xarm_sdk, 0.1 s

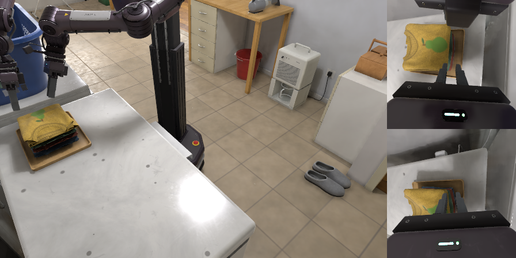R 658 -216 114, 33 15 -93, -46 -84 -29, 20. L 552 -157 116, 54 0 -84, -46 -84 -29, 20. Base. Camera 1121 648 665, -70 -28 -66, -37 93 0
right.set_servo_cartesian([658.4, -216.1, 114.3, -162.6, -11.8, -32.5])
right.set_gripper_position(155)
left.set_servo_cartesian([552.0, -156.8, 115.8, -161.0, -26.9, -37.7])
left.set_gripper_position(156)
base.move(0.0, 0.0, 0.0)

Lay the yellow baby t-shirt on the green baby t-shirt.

right.set_servo_cartesian([657.4, -217.2, 118.2, -163.6, -11.7, -32.2])
left.set_servo_cartesian([551.2, -157.9, 119.2, -161.6, -26.9, -38.0])
base.move(0.0, 0.1, 0.0)
